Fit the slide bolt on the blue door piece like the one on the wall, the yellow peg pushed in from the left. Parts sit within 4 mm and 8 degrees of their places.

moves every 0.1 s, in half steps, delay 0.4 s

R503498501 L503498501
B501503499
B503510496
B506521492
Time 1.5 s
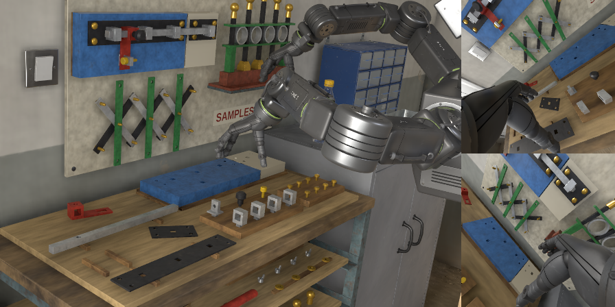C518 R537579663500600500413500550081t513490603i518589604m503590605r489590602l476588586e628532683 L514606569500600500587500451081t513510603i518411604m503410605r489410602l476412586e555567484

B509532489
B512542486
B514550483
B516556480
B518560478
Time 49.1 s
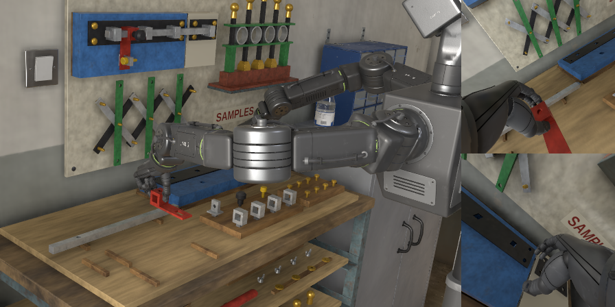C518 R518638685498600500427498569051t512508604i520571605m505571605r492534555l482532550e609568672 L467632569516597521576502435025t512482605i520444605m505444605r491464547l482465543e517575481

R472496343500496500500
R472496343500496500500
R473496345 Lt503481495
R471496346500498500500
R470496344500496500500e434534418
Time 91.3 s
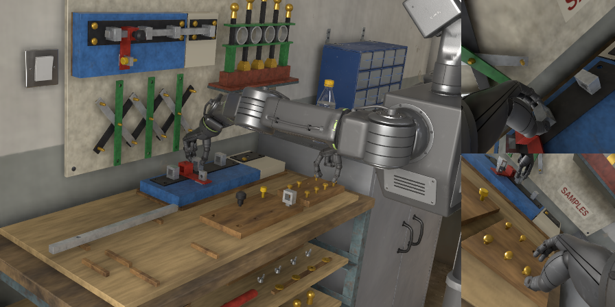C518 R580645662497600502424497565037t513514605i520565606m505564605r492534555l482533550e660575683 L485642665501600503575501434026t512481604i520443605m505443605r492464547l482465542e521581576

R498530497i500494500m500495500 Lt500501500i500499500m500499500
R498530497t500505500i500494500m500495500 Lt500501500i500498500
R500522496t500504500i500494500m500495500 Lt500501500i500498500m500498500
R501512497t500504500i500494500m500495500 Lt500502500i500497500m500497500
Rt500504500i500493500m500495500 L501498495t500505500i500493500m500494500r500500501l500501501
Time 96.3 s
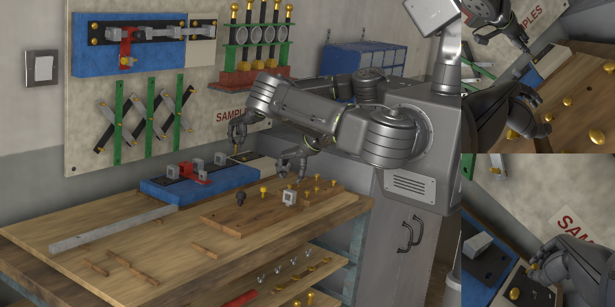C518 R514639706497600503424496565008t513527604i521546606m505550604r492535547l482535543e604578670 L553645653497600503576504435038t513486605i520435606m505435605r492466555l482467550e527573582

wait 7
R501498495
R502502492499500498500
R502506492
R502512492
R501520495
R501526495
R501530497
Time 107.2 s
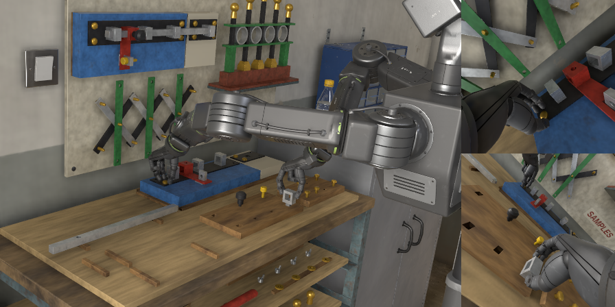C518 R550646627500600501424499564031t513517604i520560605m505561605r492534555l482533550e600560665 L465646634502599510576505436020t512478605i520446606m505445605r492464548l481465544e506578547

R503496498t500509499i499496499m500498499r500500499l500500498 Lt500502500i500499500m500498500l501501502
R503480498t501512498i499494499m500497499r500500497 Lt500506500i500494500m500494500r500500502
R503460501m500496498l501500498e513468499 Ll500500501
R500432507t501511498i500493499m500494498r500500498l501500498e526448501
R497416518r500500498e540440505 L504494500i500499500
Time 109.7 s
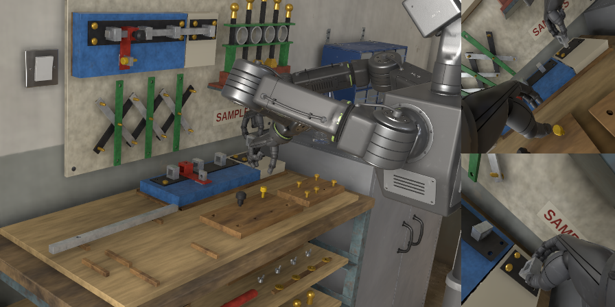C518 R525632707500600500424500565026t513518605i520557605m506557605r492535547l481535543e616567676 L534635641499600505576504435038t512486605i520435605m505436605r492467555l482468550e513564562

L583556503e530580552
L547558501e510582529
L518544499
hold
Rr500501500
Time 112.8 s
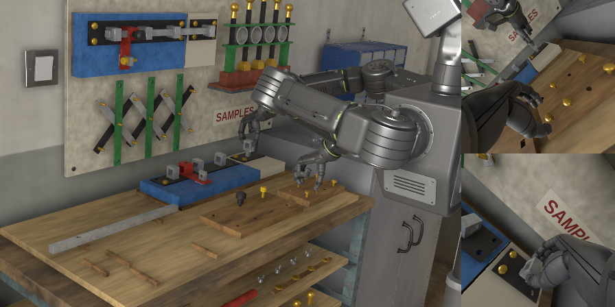C518 R524638710501600500425501566026t513519605i520557605m505557606r492536547l481535543e611573675 L564645644497600502576504435038t512486605i520435605m505436605r492467555l482468550e530570584

hold
hold
hold
hold
hold
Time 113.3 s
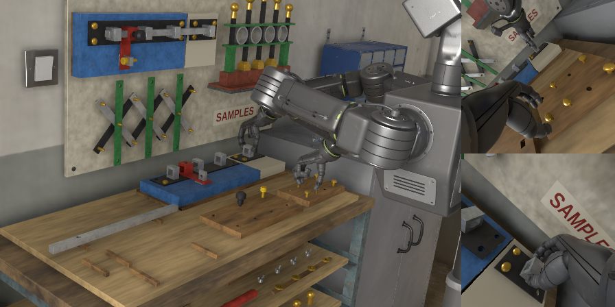C518 R524642710501600500425501566026t513519605i520557605m505557606r492536547l481535543e611575674 L564645644497600502576504435038t512486605i520435605m505436605r492467555l482468550e530570584

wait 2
R502498496t501506499i500497500m500497499 L501510497t501493500i500505500m500505500
Rt500499500i500499500m500499500 L501520497
Ri500501500m500501500 L501528497t500494500i500505500m500505500
Rt500499500i500501500m500502500 L501528497t500494500i500505500m500505500e495528499
Rt500498500i500502500m500502500 L501520497499500498500t500495500i500505500m500505500
Rt500497500i500503500m500503500 Lt500495500i500506500m500505500
Rt500495500i500507500m500506500r500499503l500499502 Lt500494500i500506500m500505500
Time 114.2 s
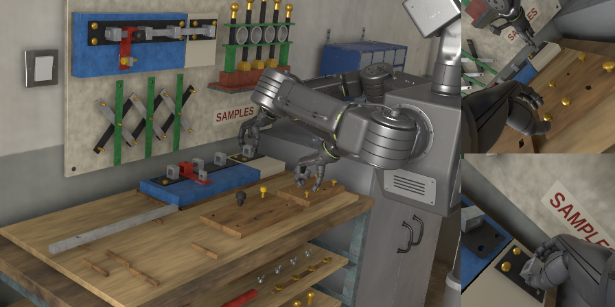C518 R524642710501600500425501566028t513518605i520558606m505558606r492536547l481535543e611575674 L564647644497600502576504435028t513481605i520440605m505440605r492467555l482468550e530571585

Rt500497500 Lt500494500i500506500m500505500
Ri500503500r500498504l501498505 L499500498t500494500i500506500m500505500
Rr500499504l500500503 Lt500497499i500502500m501500500
Rr500499504l500500503 Lt500492498i499503499m500502499
Rr500500504 Lt501488496i499504498m500504498r500500498l500500498
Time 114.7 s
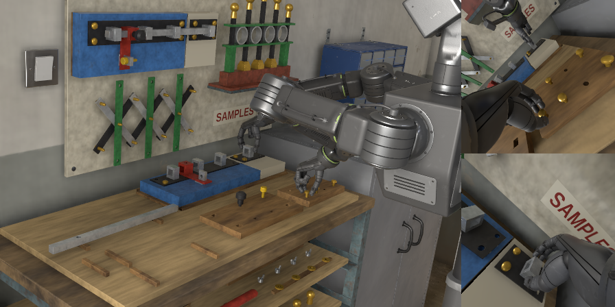C518 R524642710501600500425501566038t513514605i520564606m505564606r492535549l481534544e611575674 L564650644498600502576503435012t513473605i520448606m505448605r492467555l482468550e530574585

Rr500500502 Lt501489496l501500498
Rr500500501l501499502 Lt501492498i499503499m500503499r500500497
Rt500501500i500499500m500499500 L501490497t501493498l501500498
L501472497r500500498e498478497
L501448497r500499498e499454494
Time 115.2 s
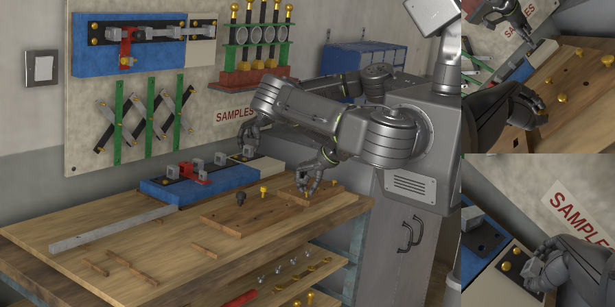C518 R524642710501600500425501566040t513513605i520566606m505566606r492534555l481534549e611575674 L564650644498600502576503435009t512471605i520450606m505449605r492467554l482468549e530575585

L501424497e498434489
R502486496 L491406496e496422481
R502468496 L470394496l500499499e490408467
R512456481e516464504 L439406494
R534456455 L402434494
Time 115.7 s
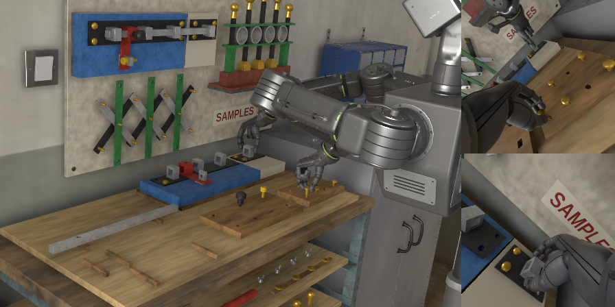C518 R524642710501600500425501566039t513514605i520565606m505565606r492534555l482533550e611575674 L564646644498600502576503435010t513471605i520449606m505449606r492466551l483468546e529572585

R557466426503498501500 L375464491m500503498r499499499l500499499
R574478404 L357484492
R585490391501498502500 L352494491t501492497m500504498
R588496385e575466519 L349498490t501491497i499504498r500499499e448510426
R591498381499498503500e571474515 L349500490t501490497i499505498l500499499e456510431
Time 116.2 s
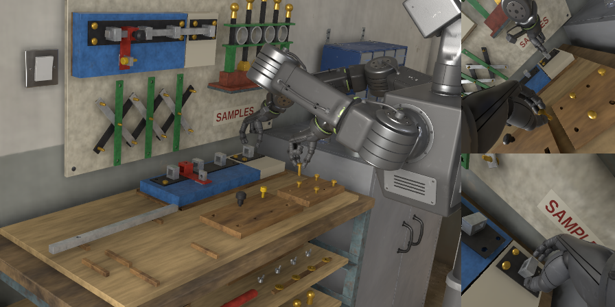C518 R526636707500600500425500566039t513514605i520565606m505565606r492534555l482533550e613571675 L555630644498600502576503435010t513471605i520449606m505449605r492466550l482467545e526557578

R591498381501498502500e564482511 L349498490r500499498e461512437
R592498383501498502500e559490510 L349498490l500500499e468514445
R592498383501500502500e551496508 L349498490l500500499e472518451
R587512390e539506508 L349498490e477520460
R575534401e525534511 L349498490e482522469
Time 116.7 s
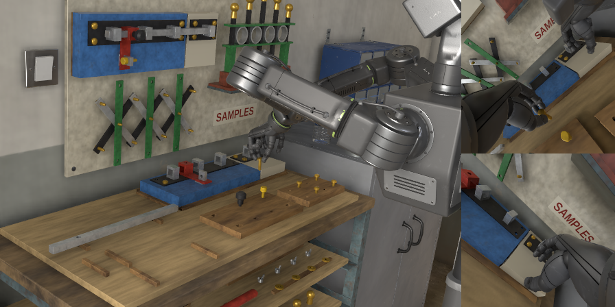C518 R542635687499600502424498565039t513514605i520565606m505565606r492534555l482533550e629562680 L526629643498600502576502435009t513471605i520449605m505449605r491464548l482465544e515558563

R557552426500498500500e513552511 L347500491e485526478
R536560454e501554509 L348500493e490532490
R517550477 L348498493e494534497
R508534491 L350498492e497540511
R504516495 L359508491e501548522
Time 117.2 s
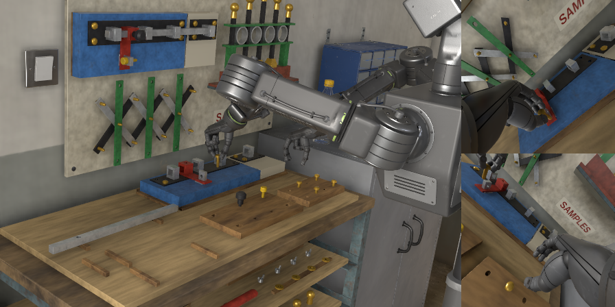C518 R558637666497600503424496565039t513514605i520565606m505565606r492534555l482533550e639562682 L497629641498600501576502435009t513471605i520449605m505449605r491464547l482465543e510561554

L373530492e507562535
L405548495e510564541
L441560497
L474552499
L493534500
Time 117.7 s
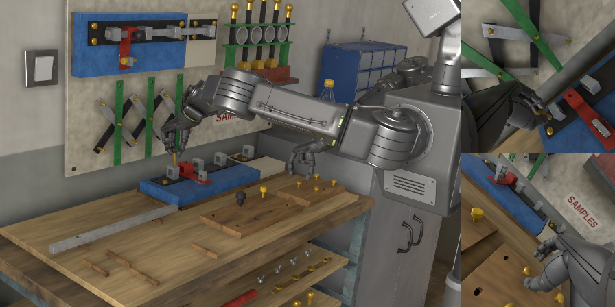C518 R561645663497600503424496564039t513514605i520565606m505565606r492534555l482533550e639569683 L468629640498600501576502435009t513471605i520449605m505449605r491464547l482465543e508567553

L502516499
hold
hold
hold
hold
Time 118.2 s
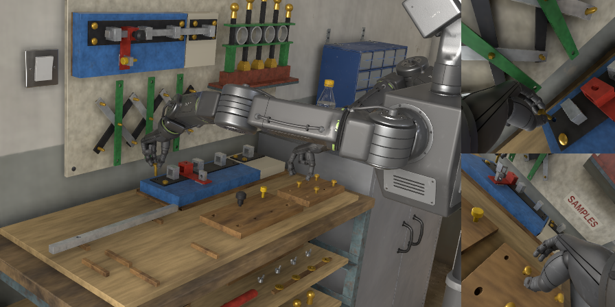C518 R561645663498600502424496564039t513514605i520565606m505565606r492534555l482533550e639570683 L458638640498600502576503435009t513471605i520449605m505449605r491464547l482465543e509576558

hold
hold
R500500500 L503498498
hold
hold
L503498498
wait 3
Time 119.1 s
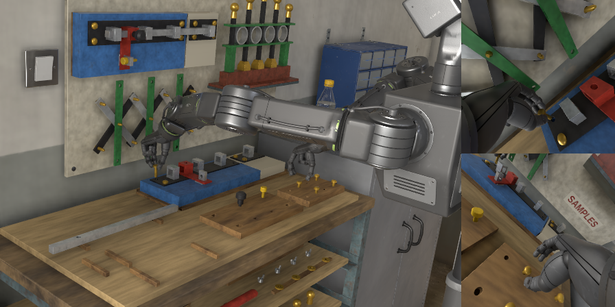C518 R561645663498600502424497564039t513514605i520565606m505565606r492534555l482533550e639570683 L458639640498600502576503435009t513471605i520449605m505449605r491464547l482465543e510577558

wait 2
L504500495502500503500
L506502494504500507500
L508506493505500509500
L508512493
L507518496
L504524495
L503530498503500501500
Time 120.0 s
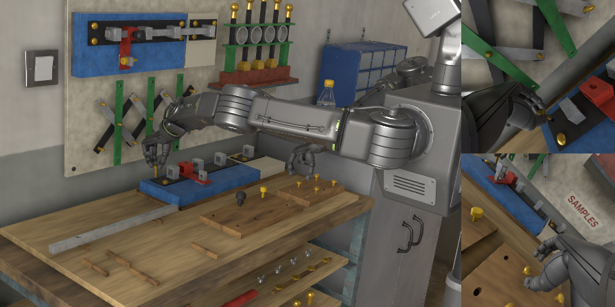C518 R561645663498600502424497564039t513514605i520565606m505565606r492534555l482533550e638570683 L459639640496600503576505435009t513471605i520449605m505449605r491464547l482465543e509576557

L502532499
L502526499
Lt502491497i500504499m499505498
hold
hold
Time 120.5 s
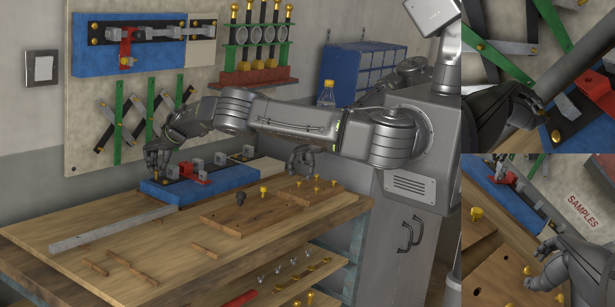C518 R561645663498600502424497564039t513514605i520565606m505565606r492534555l482533550e638570683 L459644640494600505576508435009t513471605i520449605m505449605r491464547l482465543e509578556

hold
R502510499t500505500i500493500m500494500 Lt500496499i499502499m500502499
R502520499 Lt499500500i499500500m501500500
R502528499t500505499i500493499m500494499 Lt500501500i500499500m500499500
R501530497t500505499i500492499m500493499 Lt500501500i500498500m500498500
